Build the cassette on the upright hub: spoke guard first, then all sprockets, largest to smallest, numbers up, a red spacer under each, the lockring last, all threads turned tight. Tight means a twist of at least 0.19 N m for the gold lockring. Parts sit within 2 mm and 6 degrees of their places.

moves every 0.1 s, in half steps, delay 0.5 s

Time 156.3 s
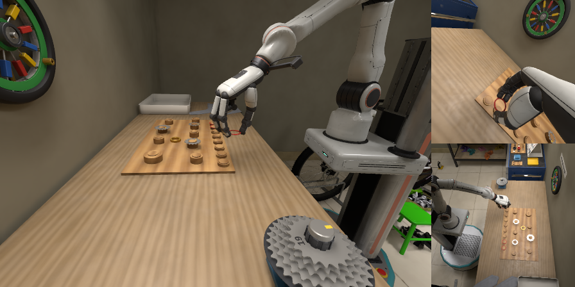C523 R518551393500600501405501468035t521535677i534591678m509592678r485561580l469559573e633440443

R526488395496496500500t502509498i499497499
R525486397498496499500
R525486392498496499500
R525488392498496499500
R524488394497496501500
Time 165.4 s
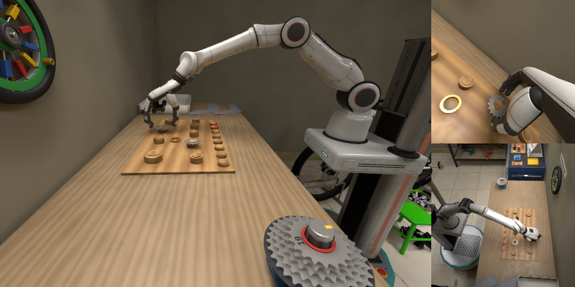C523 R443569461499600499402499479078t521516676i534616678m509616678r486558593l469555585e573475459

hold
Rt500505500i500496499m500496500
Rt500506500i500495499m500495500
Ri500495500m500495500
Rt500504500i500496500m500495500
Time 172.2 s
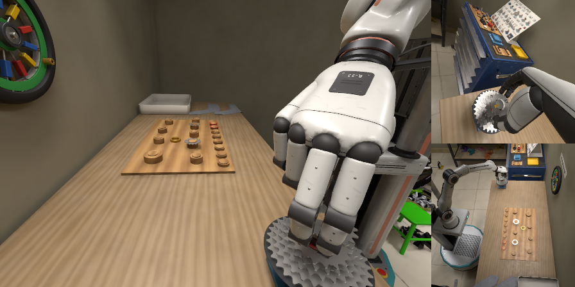C523 R538547299499600499432499427065t520523677i534609678m509609678r486560581l469558574e615453408

R499504502
Rt501506499
R501498503
hold
hold
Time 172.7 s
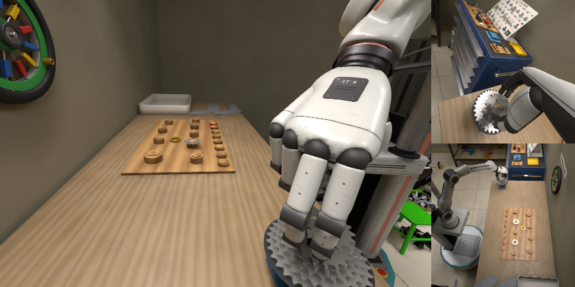C523 R537549299501600498428500431065t519523677i534609678m509609678r485560581l469558574e615454407

R502506501
R501514503
R503512504
hold
hold
hold
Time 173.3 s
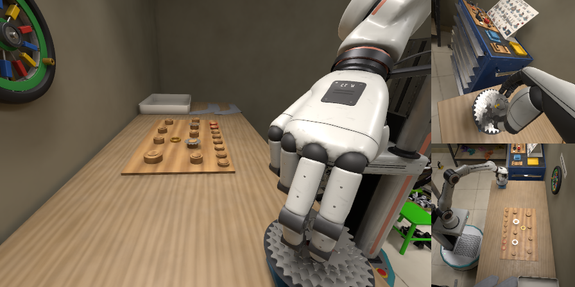C523 R537550299501600498428500430065t520523676i534609678m509609678r485560581l469558574e614454407

hold
Rt502506500
Rt501503500i500498500m500499500
Rt499500500i500499500m500499500
Rt499499500i500501500m500501500
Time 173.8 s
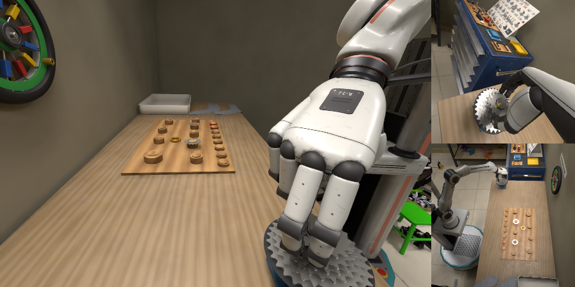C523 R537552299501600498428499430064t520523676i534609678m509609678r485560581l469558574e614454407

Rt500498500i500502500m500502500
Rt500498500i500503500m500503500
Rt500497500i500503500m500503500
Rt501496500i500503500m500504500r500498503l501498503
Rr500498506l501497504
Rr500499505l501498508
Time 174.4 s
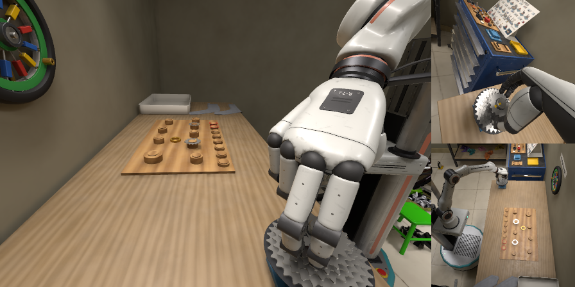C523 R537552299501600498428499430066t519522677i534610678m509609678r485560581l469558574e614454407

Rt501500500r500500503
Rr500500503l500500505
Rr500500503
Rr500500503
Rr500500503l501500501
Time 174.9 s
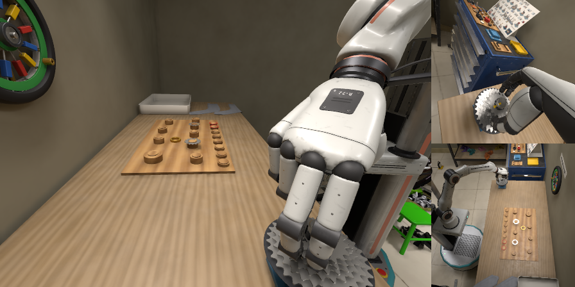C523 R537552299501600498428500430075t520518677i534614678m509614678r486558584l470556577e614454407

Rr500500503
R502490501
R501478503r500499502
R500462509t500506500i500494500m500494500
R497448521t500511500i500489500m500489500
